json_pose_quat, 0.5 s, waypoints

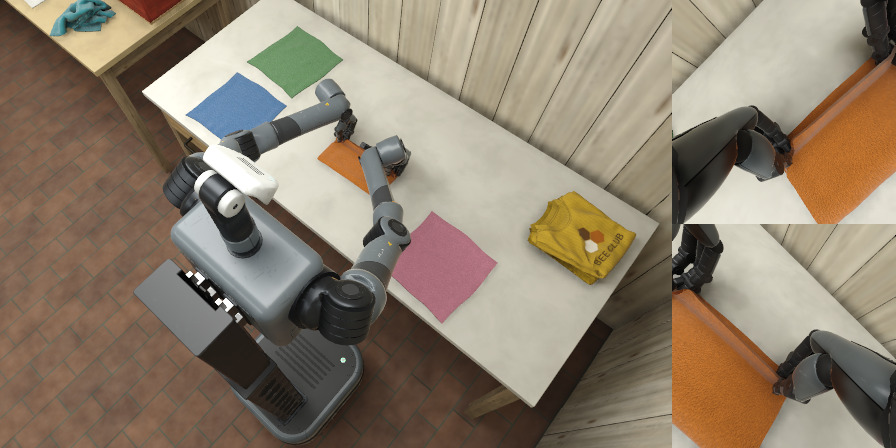R 643 86 829, -21 1 -98, 96 17 -21, 0, tips 17 36 125, 24 52 125, 6 53 126, -13 48 121. L 632 294 830, -42 0 -91, -90 10 42, 0, tips 17 -43 121, 25 -59 125, 6 -61 125, -13 -52 121. Base. Camera -95 -410 2230, 30 32 -90, 66 -75 -4
{"right": {"position": [0.643, 0.086, 0.829], "rotation": [0.085, -0.640, -0.761, 0.065], "gripper": 0.000, "thumb": [0.017, 0.036, 0.125], "index": [0.024, 0.052, 0.125], "middle": [0.006, 0.053, 0.126], "ring": [-0.013, 0.048, 0.121]}, "left": {"position": [0.632, 0.294, 0.830], "rotation": [0.159, 0.654, -0.725, -0.146], "gripper": 0.000, "thumb": [0.017, -0.043, 0.121], "index": [0.025, -0.059, 0.125], "middle": [0.006, -0.061, 0.125], "ring": [-0.013, -0.052, 0.121]}, "base": [0.000, 0.000, 0.000]}

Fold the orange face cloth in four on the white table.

{"right": {"position": [0.658, 0.085, 0.842], "rotation": [0.084, -0.639, -0.761, 0.065], "gripper": 0.024, "thumb": [0.016, 0.024, 0.123], "index": [0.026, 0.071, 0.123], "middle": [0.006, 0.070, 0.124], "ring": [-0.014, 0.065, 0.121]}, "left": {"position": [0.647, 0.294, 0.842], "gripper": 0.035, "thumb": [0.017, -0.019, 0.124], "index": [0.026, -0.073, 0.124], "middle": [0.006, -0.072, 0.124], "ring": [-0.015, -0.072, 0.121]}, "base": [0.000, 0.000, 0.001]}
